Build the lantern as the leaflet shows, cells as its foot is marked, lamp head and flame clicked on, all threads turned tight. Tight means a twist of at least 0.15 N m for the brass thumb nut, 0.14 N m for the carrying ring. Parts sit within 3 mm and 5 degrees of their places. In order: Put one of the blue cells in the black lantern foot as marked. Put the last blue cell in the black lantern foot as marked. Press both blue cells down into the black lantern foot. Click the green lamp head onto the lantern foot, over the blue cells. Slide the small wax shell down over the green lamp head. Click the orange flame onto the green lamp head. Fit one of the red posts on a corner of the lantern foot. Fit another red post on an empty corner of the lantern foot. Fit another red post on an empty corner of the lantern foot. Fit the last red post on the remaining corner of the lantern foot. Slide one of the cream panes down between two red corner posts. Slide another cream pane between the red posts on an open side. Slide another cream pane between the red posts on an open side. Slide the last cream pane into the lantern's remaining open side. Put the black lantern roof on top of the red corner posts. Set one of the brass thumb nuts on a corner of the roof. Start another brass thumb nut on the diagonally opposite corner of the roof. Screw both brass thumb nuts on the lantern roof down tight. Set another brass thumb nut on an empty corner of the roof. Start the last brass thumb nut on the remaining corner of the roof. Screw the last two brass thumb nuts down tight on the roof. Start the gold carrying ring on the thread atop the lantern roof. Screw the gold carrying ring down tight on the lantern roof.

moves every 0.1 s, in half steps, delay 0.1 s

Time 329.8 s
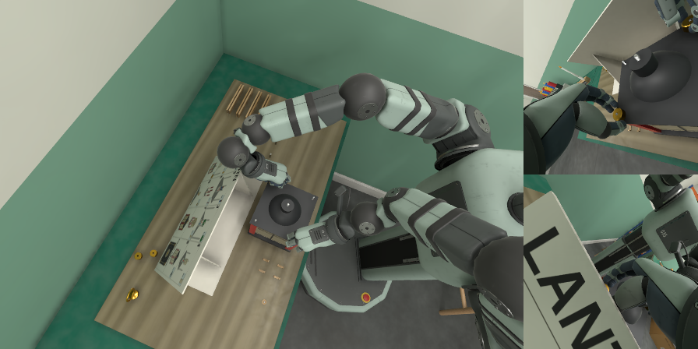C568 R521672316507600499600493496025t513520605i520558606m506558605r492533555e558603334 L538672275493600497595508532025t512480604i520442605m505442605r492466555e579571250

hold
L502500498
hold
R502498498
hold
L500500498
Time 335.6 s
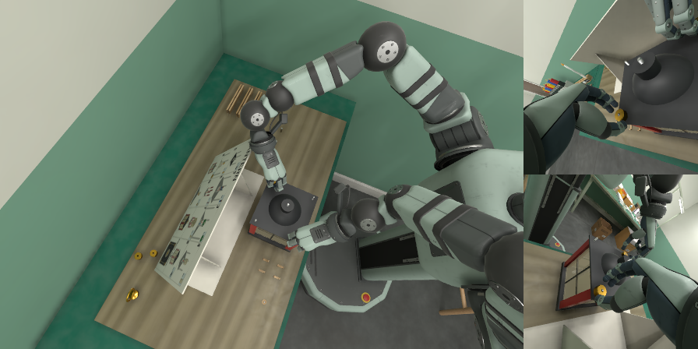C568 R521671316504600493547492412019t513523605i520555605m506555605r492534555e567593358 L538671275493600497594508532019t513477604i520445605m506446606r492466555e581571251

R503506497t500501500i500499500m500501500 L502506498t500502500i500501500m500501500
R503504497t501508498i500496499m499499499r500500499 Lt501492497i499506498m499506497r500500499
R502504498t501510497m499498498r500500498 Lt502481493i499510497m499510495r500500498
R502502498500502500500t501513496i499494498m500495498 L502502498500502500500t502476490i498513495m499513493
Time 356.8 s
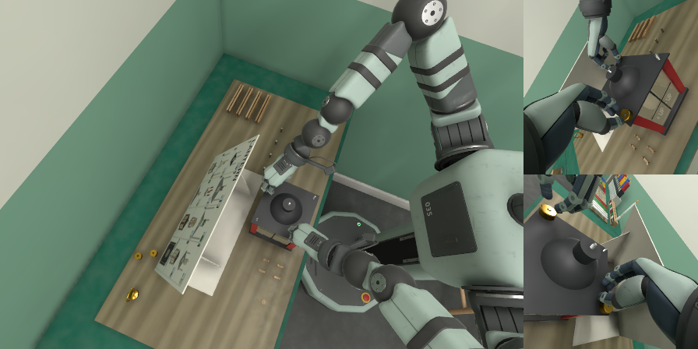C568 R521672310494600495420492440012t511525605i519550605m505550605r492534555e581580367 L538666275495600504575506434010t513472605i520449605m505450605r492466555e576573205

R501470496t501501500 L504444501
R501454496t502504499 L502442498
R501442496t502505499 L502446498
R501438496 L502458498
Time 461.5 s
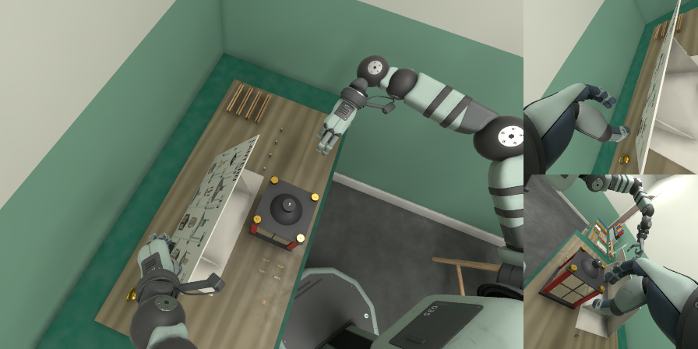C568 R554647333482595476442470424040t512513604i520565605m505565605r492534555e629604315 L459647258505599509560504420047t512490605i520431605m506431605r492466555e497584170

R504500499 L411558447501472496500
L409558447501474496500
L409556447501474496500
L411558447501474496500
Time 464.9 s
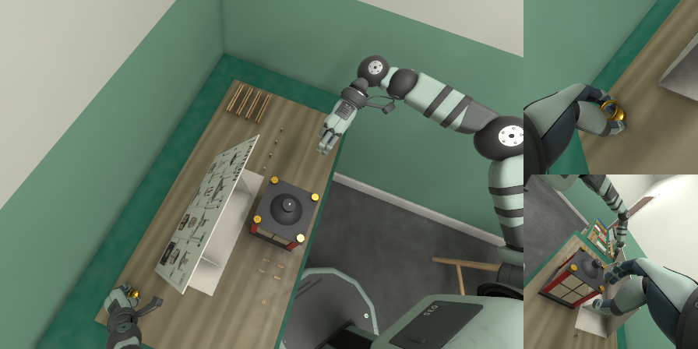C568 R554647333481595476443469424040t512513604i520565605m505565605r492534555e629604315 L423714240508599512583500445021t513479605i520445606m506445606r492466555e481619186

Lt501485495i499507497m499507497
Li499507498
L502498498t501486496i499508498m500508497r500500498
L502486498r500500498
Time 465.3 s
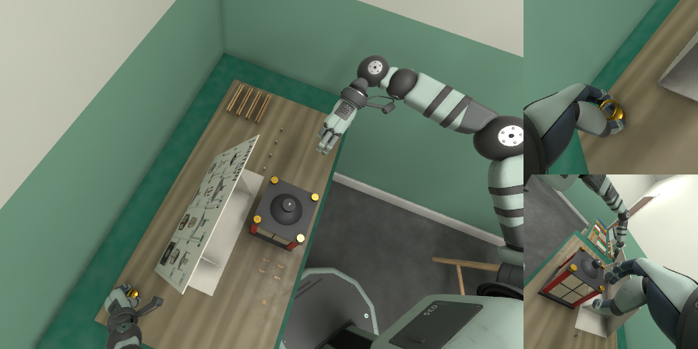C568 R554647333481595476443469424040t512513604i520565605m505565605r492534555e629604315 L423714241508599512583500445019t513477604i520446605m505445605r492466552e481619186

L502470498m500507498r500500498
L502446498e505474477
L504426499r500500498
L504402499
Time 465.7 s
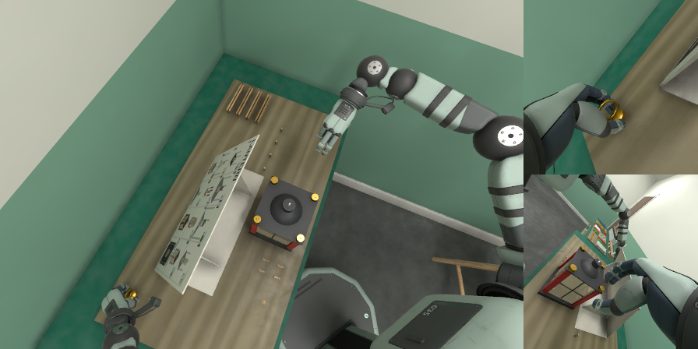C568 R554647333481595476443469424040t512513604i520565605m505565605r492534555e629604315 L423707240508599512583500445019t512477604i520446605m505446605r492466550e482614181

L502386498
L502374500t502486496r500499498
L504370501
L513370505
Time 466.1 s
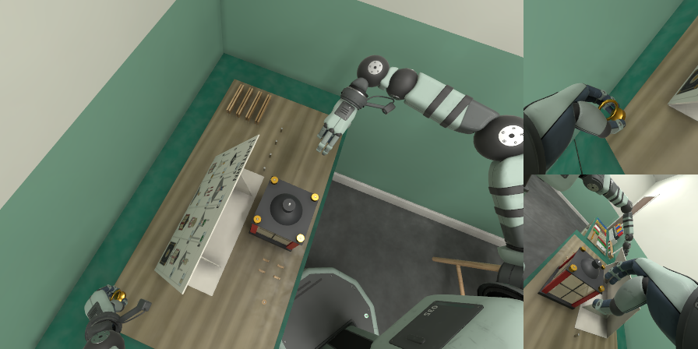C568 R554647333481595476443469424040t512513604i520565605m505565605r492534555e629604315 L423683240508599512584500445019t512477604i520446605m505446605r492466548e486603174

L530376513500498500500
L559398528500494500500r500499499e524450493
L587422542500490500500
L603438552500490500500
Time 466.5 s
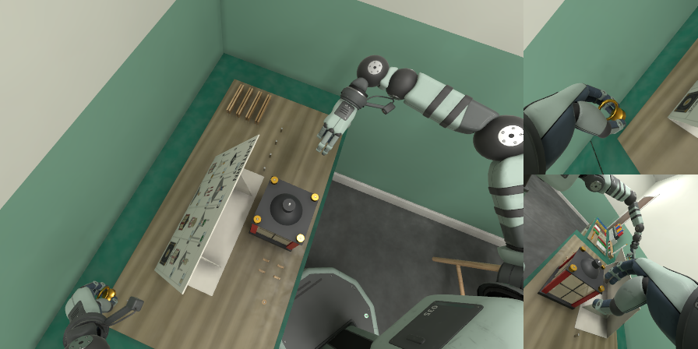C568 R554647333481595476443469424040t512513604i520565605m505565605r492534555e629604315 L432661243507599513585500448019t513477604i520446605m505446605r492465547e491592171

L607444555500490500500
L609448555498490500500
L609448555498490500500
L607448555500488500500
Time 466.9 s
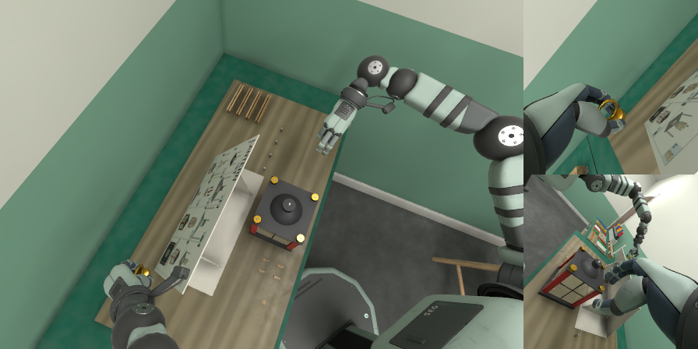C568 R554647333481595476443469424040t512513604i520565605m505565605r492534555e629604315 L453650255506599512589500455019t513477604i520446605m505446605r492464547e498579177

L607450555500488500500
L611456555500490498500
L613464556500490498500e550456571
L614478558500488500500e552462579
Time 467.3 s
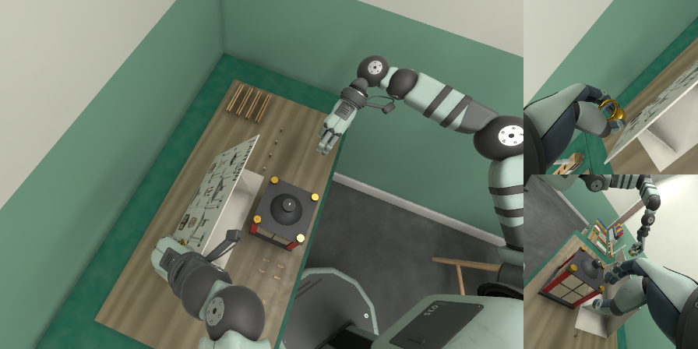C568 R554647333481595476443469424040t512513604i520565605m505565605r492534555e629604315 L476640266505599513592500462019t513477604i520446605m505446605r492464547e508568189

L614488558500488500500
L616496561500488498500
L616498559500488498500
L616496559500488500500
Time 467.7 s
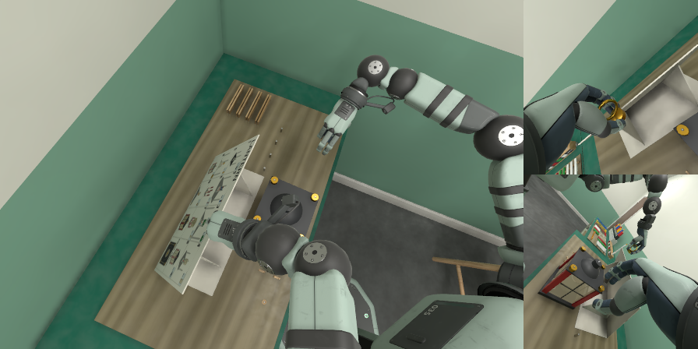C568 R554647333481595476443469424040t512513604i520565605m505565605r492534555e629604315 L500639279504599513595500470019t513477604i520446605m505446605r492464547e522562207

L614496558500488500500
L612504558500488500500
L605516552502490498500
L574544535502494498500
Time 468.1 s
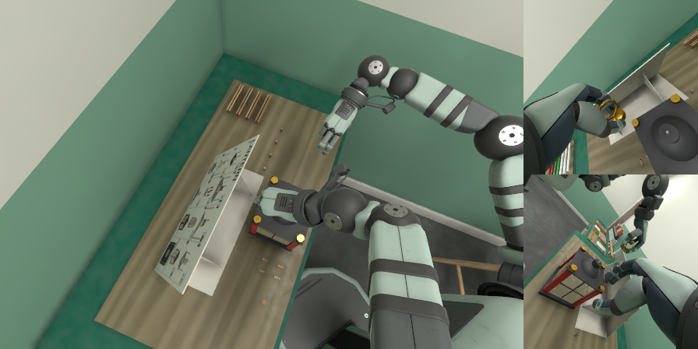C568 R555647333481595476443469424040t512513604i520565605m505565605r492534555e629604315 L523639291502599513598501479019t513477604i520446605m505446605r492464546e540562223

L537570517500496500500i498509497
L509574504
L498562498
L497538495
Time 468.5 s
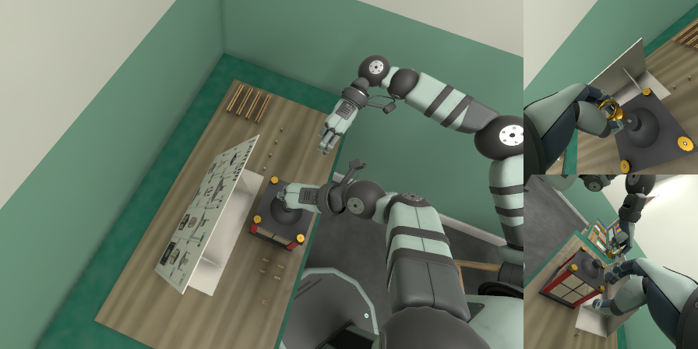C568 R555647333481595476443469424040t512513604i520565605m505565605r492534555e629604315 L531653296502599513598501481019t513477604i520446605m505446605r492464546e542568233

L499520496
hold
hold
L498498498
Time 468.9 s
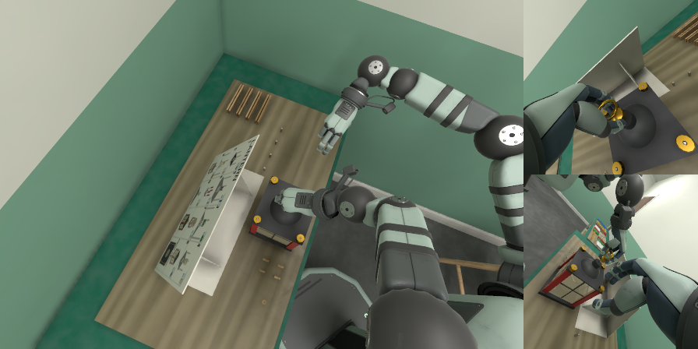C568 R555647333481595476443469424040t512513604i520565605m505565605r492534555e629604315 L531657295502599513598501481019t513477604i520446605m505446605r492464546e542569234

hold
hold
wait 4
L497500495
hold
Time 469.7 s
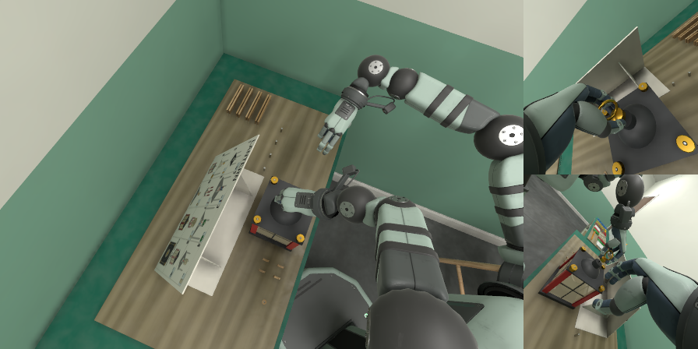C568 R555647333481595476443469424040t512513604i520565605m505565605r492534555e629604315 L531657295502599513598501481019t513477604i520446605m505446605r492464546e541569234

hold
hold
L500500498
L498504498
L498506498
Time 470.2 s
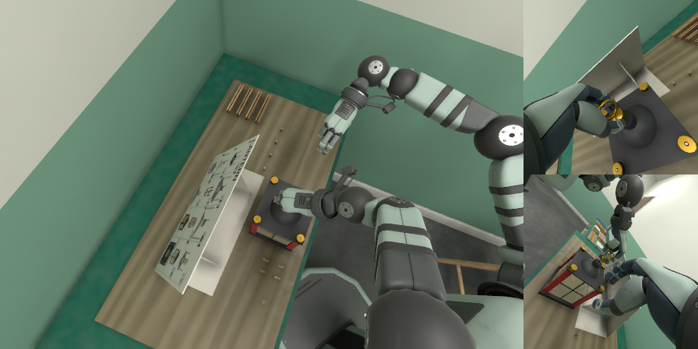C568 R555647333481595476443469424040t512513604i520565605m505565605r492534555e629604315 L530657295502599513598501481019t513477604i520446605m505446605r492464546e541569234

L499506496498500500500
L501506496
L501506496500500500500
L500506498
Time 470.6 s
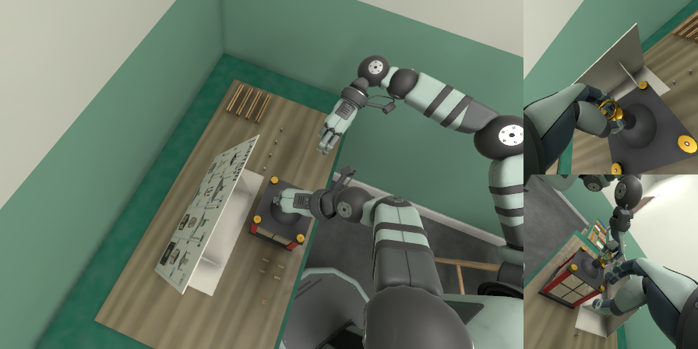C568 R555647333481595476443469424040t512513604i520565605m505565605r492534555e629604315 L530659295502599512598500481019t513477604i520446605m505446605r492464546e541570235

L498504498
L498502498
L499502496
hold
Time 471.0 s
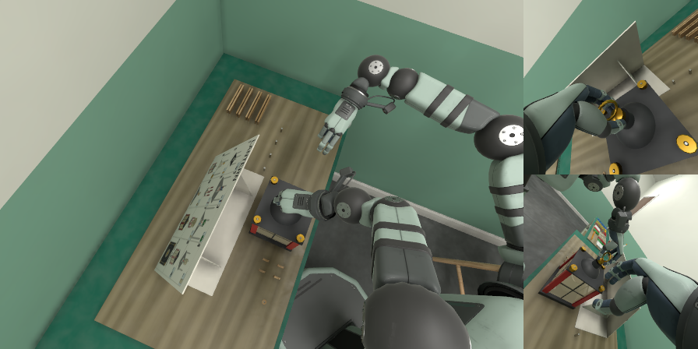C568 R555647333481595476443469424040t512513604i520565605m505565605r492534555e629604315 L530660295502599512598500481019t513477604i519446605m505446605r492464546e541570236

hold
hold
L498500498500514500500t501486497i499508498
L498500498500530500500e472498488
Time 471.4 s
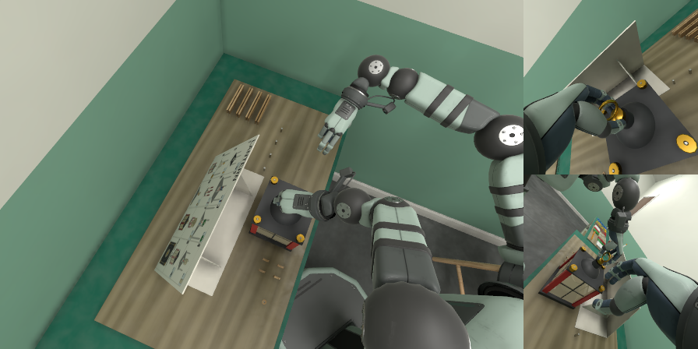C568 R555647333481595476443469424040t512513604i520565605m505565605r492534555e629604315 L530660295502599512597501478019t513478604i519447605m505446605r492464546e541570235

L498500498500552500500
L498502498500572500500
L498502500500590500500
L500502500500600500500
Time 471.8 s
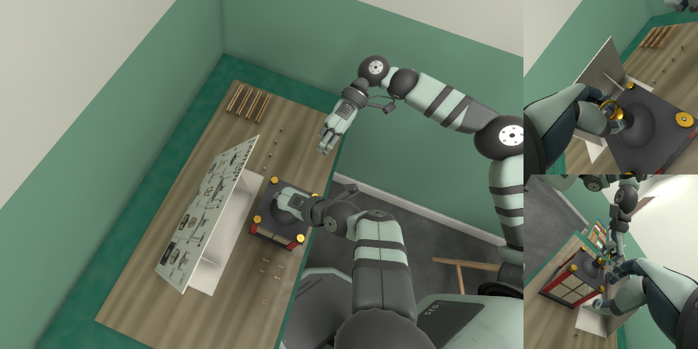C568 R555647333481595476443469424040t512513604i520565605m505565605r492534555e629604315 L530660296507599509576500435019t513478605i520447605m505447605r492464546e528568227

L500500500500604498500t500487497i499507498
L500500500500606498500
L502500500500606500500
L502500498502606500500e430552476
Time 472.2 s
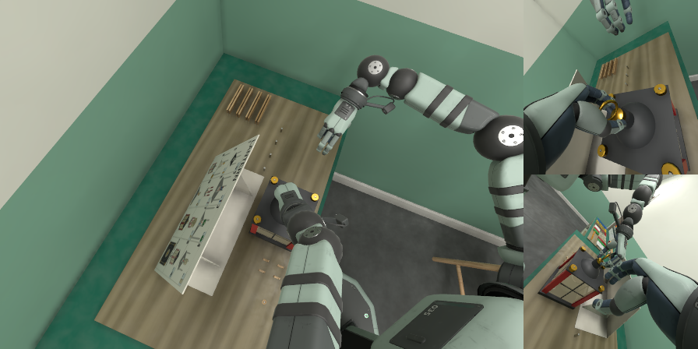C568 R554647333481595476443469424040t512513604i520565605m505565605r492534555e629604315 L530660296512599500510499401019t513478605i520447605m505447605r492464546e508574214

L504500499502606500500
L504500499500606500500
L504500499500606500500
L504500499500606500500t499488497i499506498m500505498
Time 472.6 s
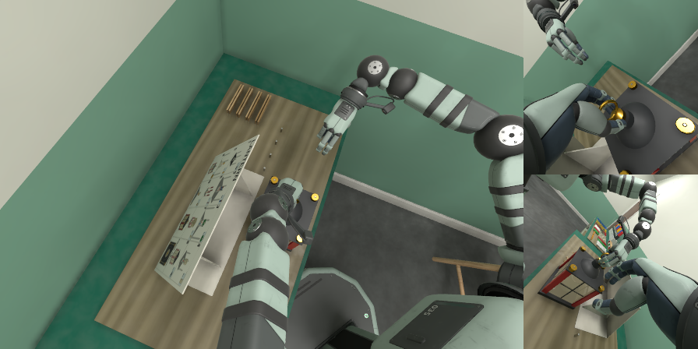C568 R554647333481595476443469424040t512513604i520565605m505565605r492534555e629604315 L531660296509599492439499421019t513478605i520447605m505447605r492464546e502582217

L505500497502606500500t499487496
L505500497502606500500t499486496i499507498
L503500497500606500500
L503500495500604502500
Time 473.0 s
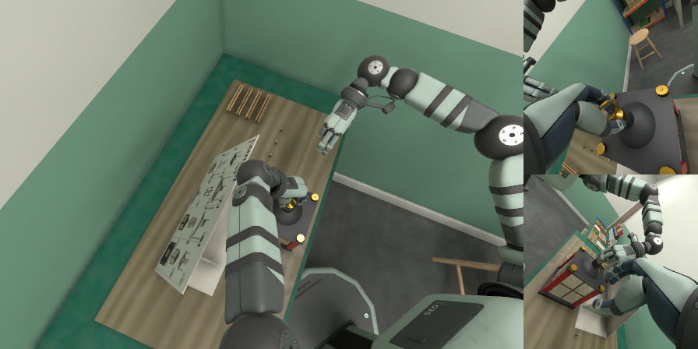C568 R554647333481595476443469424040t512513604i520565605m505565605r492534555e629604315 L531660296501599488401500485019t513478605i520447605m505446605r492464546e509586232

L503500495500596502500
L503500495500584500500
L503500495498564500500
L503500495500542500500
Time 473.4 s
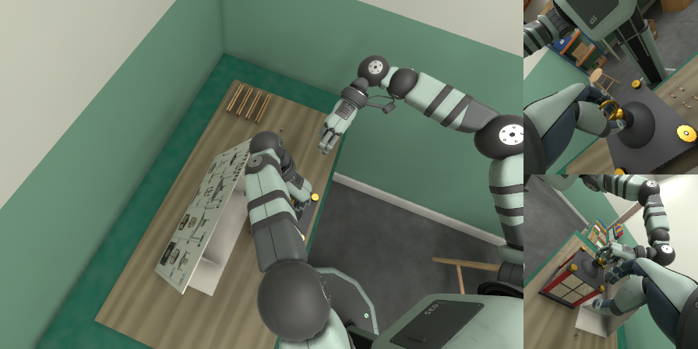C568 R554647333481595476443469424040t512513604i520565605m505565605r492534555e629604315 L531660295494599489410500544019t512478605i520447605m505446605r492464546e519591244

L501500496500522500500
hold
L501500496
hold
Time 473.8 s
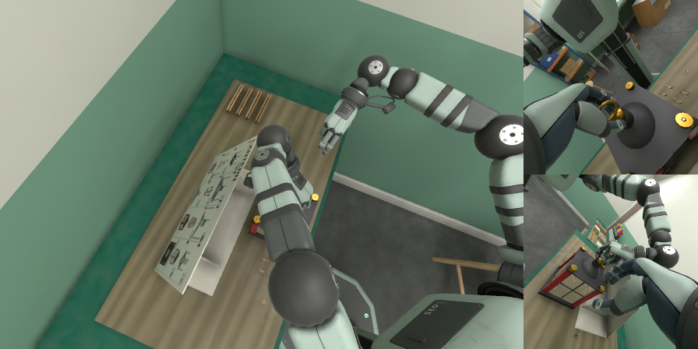C568 R554647333481595476443469424040t512513604i520565605m505565605r492534555e629604315 L531660295493599489415500552019t512478605i520447605m505446605r492464546e521592246

Lt500490498i499505499m500504499
Lt500497499i500502499m500501499
Lt500501500i500499500m500499500
hold
Li500499500m500499500
Lt500501500i500499500m500499500
Lt500503500i500497500m500496500
Lt500507500i500492500m500492500r500501503
Lt500508500i500490500m500491500r500502505
